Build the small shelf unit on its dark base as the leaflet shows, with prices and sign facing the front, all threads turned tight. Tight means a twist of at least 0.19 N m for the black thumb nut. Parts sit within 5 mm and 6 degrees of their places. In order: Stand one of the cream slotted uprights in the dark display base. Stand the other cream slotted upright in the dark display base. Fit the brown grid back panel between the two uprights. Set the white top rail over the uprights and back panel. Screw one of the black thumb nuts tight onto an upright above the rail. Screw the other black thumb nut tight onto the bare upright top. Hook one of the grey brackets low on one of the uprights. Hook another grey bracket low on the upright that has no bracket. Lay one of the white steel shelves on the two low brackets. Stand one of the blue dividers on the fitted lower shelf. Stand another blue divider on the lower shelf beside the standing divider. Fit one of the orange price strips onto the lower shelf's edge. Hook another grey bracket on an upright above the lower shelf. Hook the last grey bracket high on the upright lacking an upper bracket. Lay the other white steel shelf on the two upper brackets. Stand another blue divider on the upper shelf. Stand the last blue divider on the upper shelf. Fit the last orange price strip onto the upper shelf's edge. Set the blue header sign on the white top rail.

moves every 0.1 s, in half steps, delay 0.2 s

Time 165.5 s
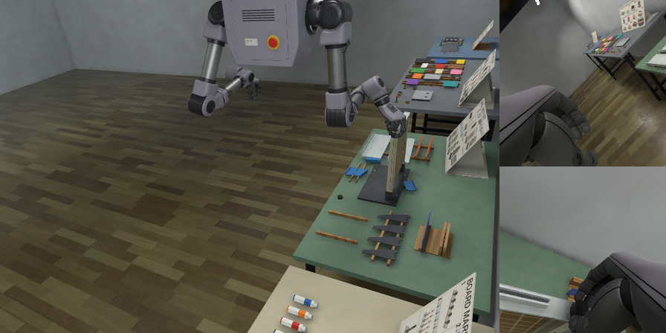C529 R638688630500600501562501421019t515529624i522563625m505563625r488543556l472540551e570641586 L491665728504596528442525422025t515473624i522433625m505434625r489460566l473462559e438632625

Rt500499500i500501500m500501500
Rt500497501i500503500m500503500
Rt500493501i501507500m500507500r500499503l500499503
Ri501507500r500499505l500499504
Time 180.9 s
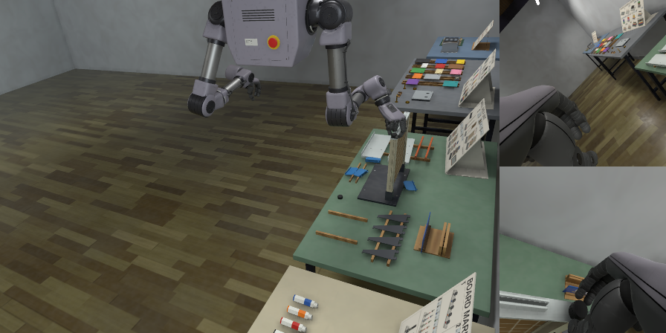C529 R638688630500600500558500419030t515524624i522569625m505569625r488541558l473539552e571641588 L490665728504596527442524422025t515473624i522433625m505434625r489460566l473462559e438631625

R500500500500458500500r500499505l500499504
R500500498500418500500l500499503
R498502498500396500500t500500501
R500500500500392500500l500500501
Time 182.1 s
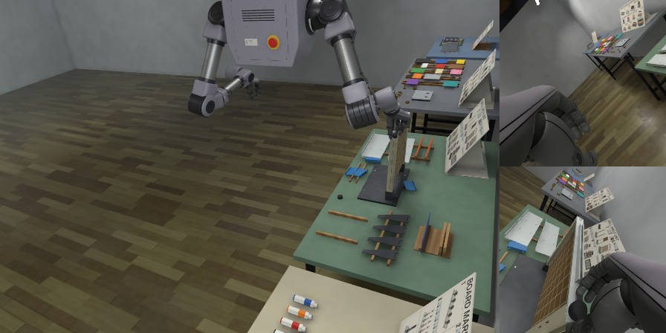C529 R638688630500600498569501572036t515521625i523572625m505572625r489540566l473537559e580624545 L490665728504596527442524422025t515473624i522433625m505434625r489460566l473462559e438631625

R498498500502400502500
R500500500500404502500
R502500500500404502500
R500498502500402502500
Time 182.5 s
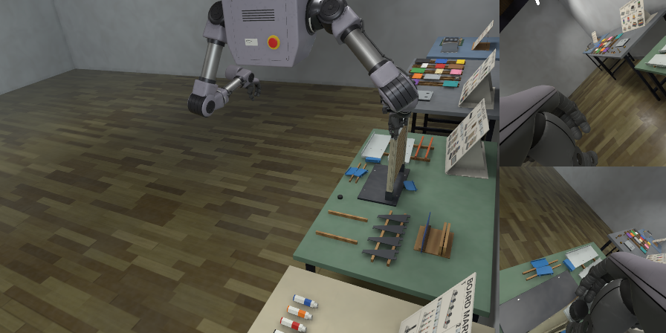C529 R637689629501600499502501600036t515521625i523572625m505572625r489540566l473537559e605608538 L490665728504596527442524422025t515473624i522433625m505434625r489460566l473462559e438631625

R498498502500396504500t500505499i500497500m500497500
R498498502500392504500t500506499i499494500m500494500
R498496502502412504500t500505500i499491500m500496500
R498496502500452504500t500503500i500496500m500496500
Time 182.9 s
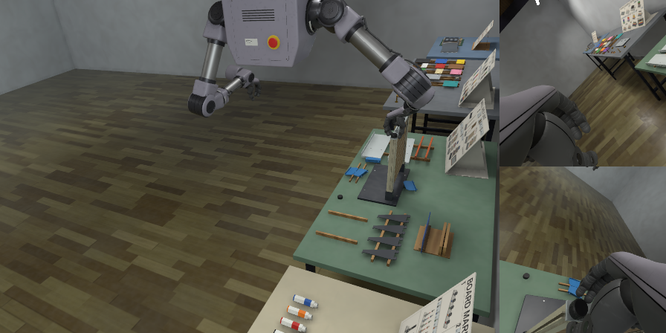C529 R638689630501600499435502576032t515524624i523571625m505570625r489540566l473537559e618606547 L490665728504596527442524422025t515473624i522433625m505434625r489460566l473462559e438632625

R500500500498506502500t500503500i500496500m500496500
R500502500498560500500t500504500m500496500
R500502498500594500500t500502500i500499500m500500499
R500500498500602500500t501508498i500496499m500498499r500500498l500500498
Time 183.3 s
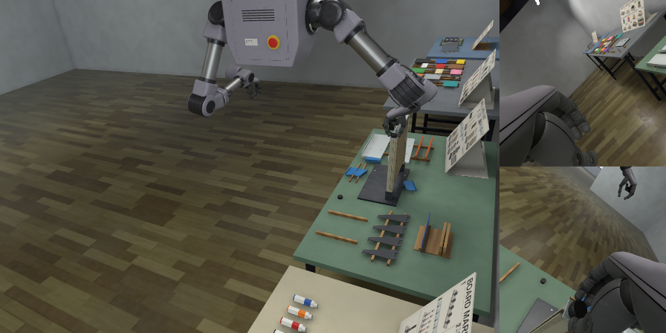C529 R638688630500600499421501562022t515527624i522564625m505564625r489540566l473537559e618613556 L490665728504596527442524422025t515473624i522433625m505434625r489460566l473462559e438632625

R500500500500604498500t502515495i499493497m500495497r500500497
R500500502502600498500t502516494i499492497m500492497r500500497l500500497
R498498504504600498500t502516495i499492498m500490497r500500497
R500498504504600498500r500500497l500500498
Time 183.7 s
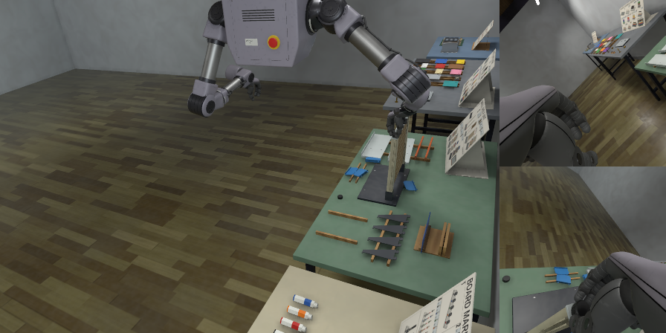C529 R638689629500600498482502598017t515531623i522562624m505564624r489540563l473537558e615604542 L491665728504596527442524422025t515473624i522433625m505434625r489460566l473462559e438631625

R500498502502604498500t501515496r500500497l500500498
R500498502500606498500r500501497l500500498
R500498502500610498500
R502498500500608498500t502515496i500494498r500501498l500501498
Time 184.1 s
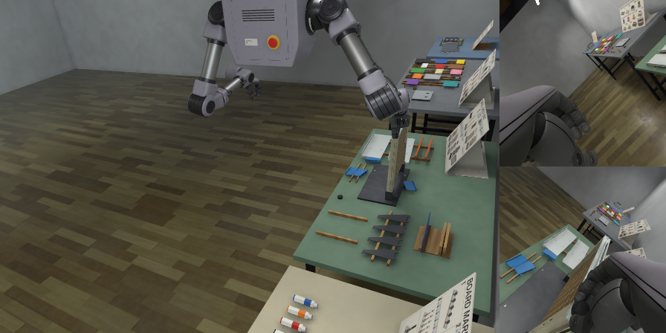C529 R638689630499600499553501585016t515531624i522561625m505563625r489540560l473537555e594615539 L490665728504596527442524422025t515473624i522433625m505434625r489460566l473462559e438632625

R502498500498608498500
R502498500498608498500t502513496i500495498m500492497r500501498l500501498
R500498500498608498500m500493497
R500498500498610498500t501512496r500501499l500501499
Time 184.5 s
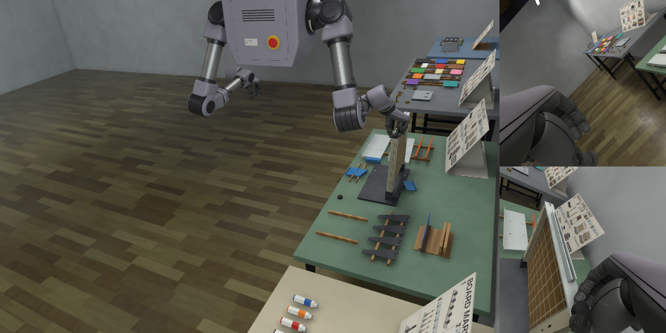C529 R638689630499600500597501524016t515531624i522561625m505563625r488541557l473538553e571631553 L490665728503596527442524422025t515473624i522433625m505434625r489460566l473462559e438632625

R500498502498610498500t501511497r500501499l500501499
R500498500498608500500t501512496l500501499
R500498500498600500500t501509498i500496499m500494498
R500498500498566500500t500503500i500499500m500498500
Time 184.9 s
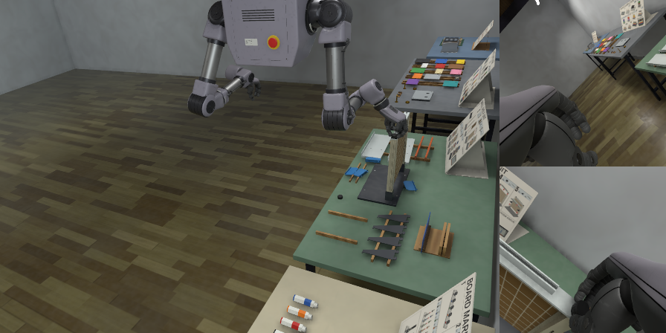C529 R638689630500600501586501448017t515531624i522561625m505564625r488543556l472539551e565639575 L490665728504596527442524422025t515473624i522433625m505434625r489460566l473462559e438632625

R498498500498528500500t500499500i500501500m500501500r500499501l500499501
R500498500498510500500
Ri500501500m500501500
Rt500500499i500501500m500501500
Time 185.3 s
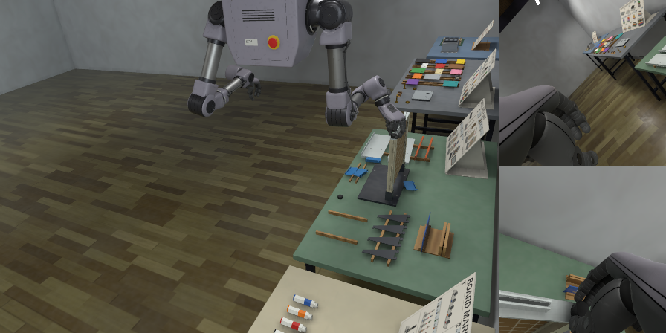C529 R638688630500600500558500419020t515529624i522563625m505565625r488542556l472539551e570641587 L490665728504596527442524422025t515473624i522433625m505434625r489460566l473462559e438631625

Rt500497500i500504500m500503500
Rt500492500i501508500m500506500r500499503l500499502
Rt500493500r500499505l500499505
Rt500496500m500504500r500498506
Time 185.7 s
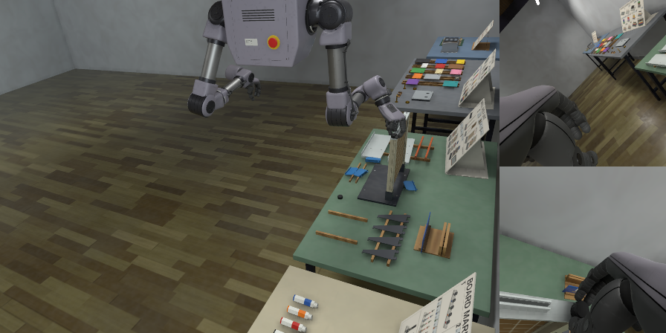C529 R638688630500600500557500418024t515527624i522566625m505567625r488542556l473539552e571641588 L490665728504596527442524422025t515473624i522433625m505434625r489460566l473462559e438631625

Ri500502500r500499506l500500505
hold
Rr500500503
hold
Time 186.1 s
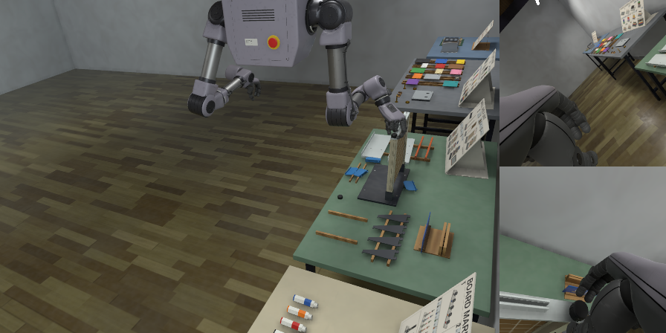C529 R638688630500600500558500418035t515521624i523572625m505572625r489540564l473538558e571641588 L490665728504596527442524422025t515473624i522433625m505434625r489460566l473462559e438632625

hold
R498500498500486500500
R498500498500464500500
R498500498500450500500
R500500498500446500500
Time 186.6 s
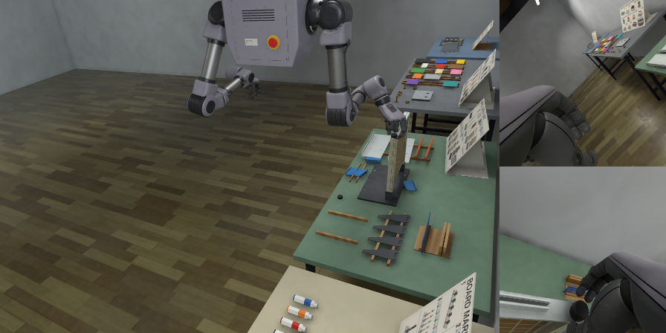C529 R638688630500600500560500420036t515521624i523572625m505572625r489540566l473538559e570641587 L491665728504596527442524422025t515473624i522433625m505434625r489460566l473462559e438632625

R500500498500434500500
R500500498502414500500
R498500498502398500500
R500500500500392500500
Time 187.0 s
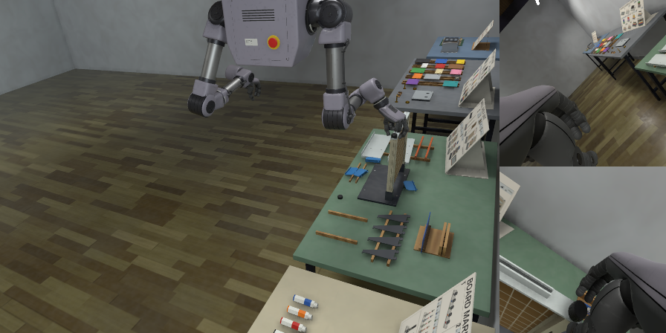C529 R638688629500600499587500451036t515521624i523572625m505572625r489540566l473538559e565640577 L490665728504596527442524422025t515473624i522433625m505434625r489460566l473462559e438632625

R500500502500392500500
R500500502502392500500
R498500500502392502500
R500498500502392502500
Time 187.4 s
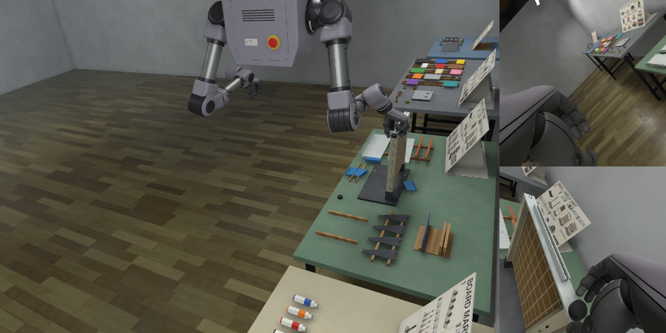C529 R638688629500600498597500524036t515522624i523572625m505572625r489540566l473538559e568632556 L490665728504596527442524422025t515473624i522433625m505434625r489460566l473462559e438631625

R500498500502392502500
R500500500502398502500
R500500500502402502500
R500498500500404502500
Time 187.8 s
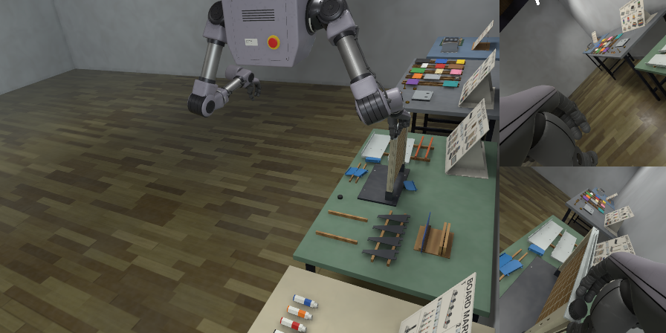C529 R637688629501600498551501586036t515521624i523572625m505572625r489540566l473538559e590617539 L491665728504596527442524422025t515473624i522433625m505434625r489460566l473462559e438631625

R500500500500406502500
R500500500500404504500
R500498500500398504500t500501500i500499500m500498500
R498498500500396504500t500505500i500496500m500495500
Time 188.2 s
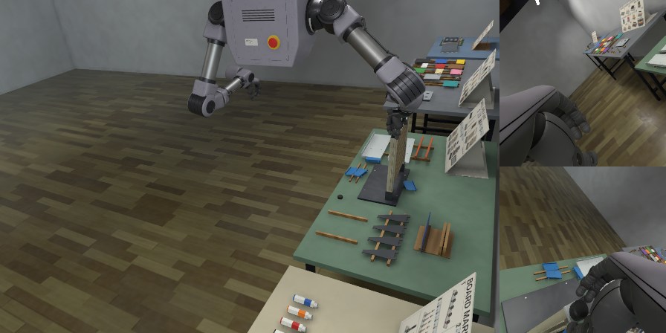C529 R637689629502600499483501599035t515522624i523572625m505572625r489540566l473538559e612604540 L491665728504596527442524422025t515473624i522433625m505434625r489460566l473462559e438631625

R498498502500402504500t500508500i499492500m500492500
R498498502498434504500t500509500i499494500m500495500
R500498500498480502500t500503500i500496500m500496500
R500500498498540500500t500498500m500499500
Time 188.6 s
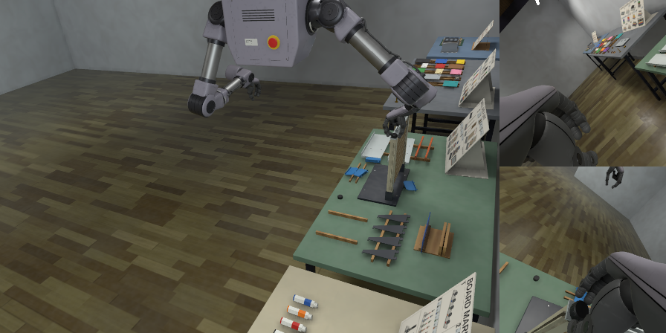C529 R637689629501600501422500562027t515526624i522568625m505567625r489540566l473538559e618611553 L490665728504596527442524422025t515473624i522433625m505434625r489460566l473462559e438632625

R502500500498584500500t501505499i500498500m500497499r500500499
R500502500500602500500t502512497i500495499m500495498r500500497l500500497
R500502502500604500500t502518495i499493498m500492497
R500500502502604500500t502515495r500500497
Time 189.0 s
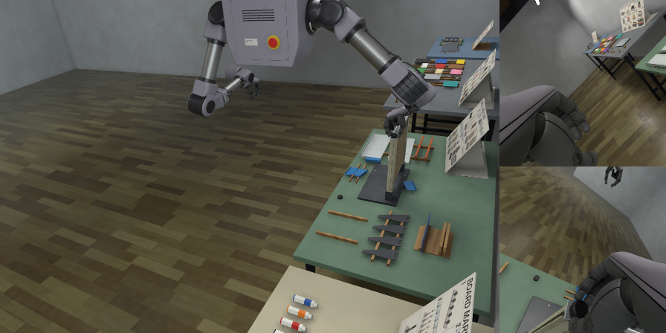C529 R638689629501600499434502575021t514528624i522564625m505564625r489540566l473538559e618608549 L491665728504596527442524422025t515473624i522433625m505434625r489460566l473462559e438631625

R498498502502600500500t502516495i499492497m500490496r500500497l500500498
R498498502502598498500l500500498
R500498502502602498500r500500497l500500498
R500498502502604498500t501516495l500501498
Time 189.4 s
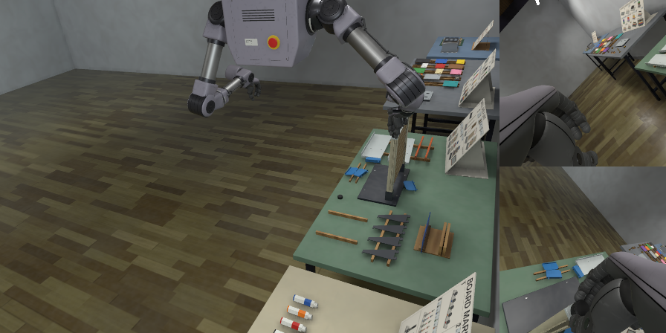C529 R638689629500600498502502600017t515531624i522563625m505564625r489540562l473538556e608606539 L490665728504596527442524422025t515473624i522433625m505434625r489460566l473462559e438632625

R502498502500610498500r500501497l500501498
R502498504500610498500
R502498502500608498500t502516495i499493498r500501498l500501498
R502498502500608498500
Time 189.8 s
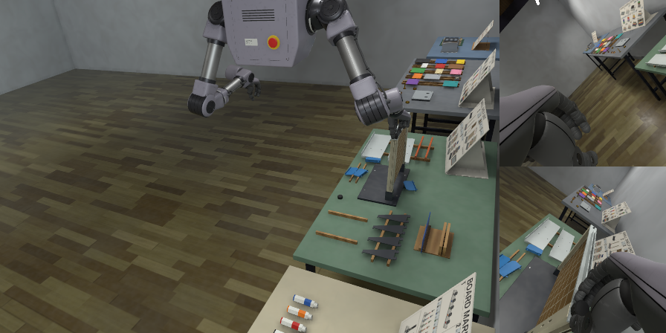C529 R637689629499600499570501572017t514531624i522562624m505564625r489540558l473539553e583622542 L490665728504596527442524422025t515473624i522433625m505434625r489460566l473462559e438632625

R502498500498610498500
R500498502498610498500r500502499l500501499
R500498502498610498500
R500498500498610500500
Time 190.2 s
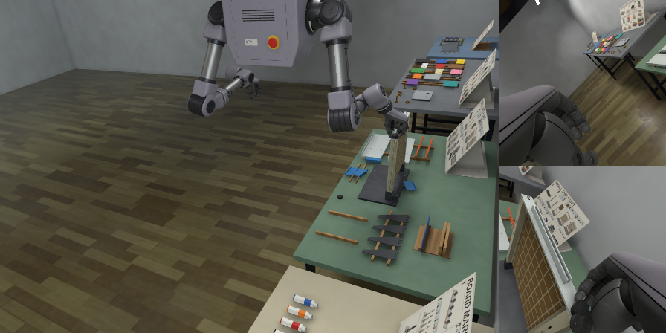C529 R638689630499600500600501502017t514531624i522562625m505564625r488541557l472540551e566635562 L490665728504596527442524422025t515473624i522433625m505434625r489460566l473462559e438632625

R500498500498608500500t502514496i500494498m500491497
R500498500498582500500t501507498i500497499m500496498
R500498502498544500500t500499500i500501500m500501500
hold
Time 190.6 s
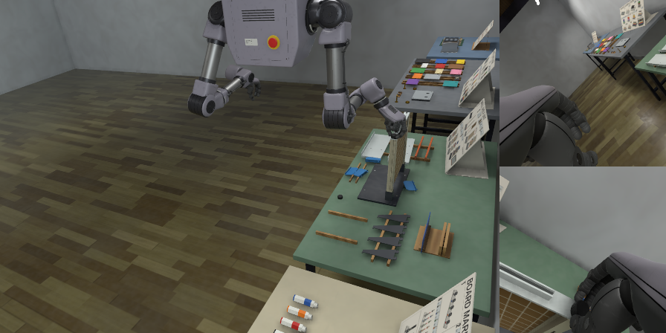C529 R638689630500600501573501431017t514531624i522562625m505564625r488543556l472540550e568641583 L490665728504596527442524422025t515473624i522433625m505434625r489460566l473462559e438632625

R500498500
Rt500499500i500501500m500501500
Ri500502500m500502500
Rt500494500i501506500m500505500r500499502l500499501
Rt501494500i501507500m500506500r500499505l501498505
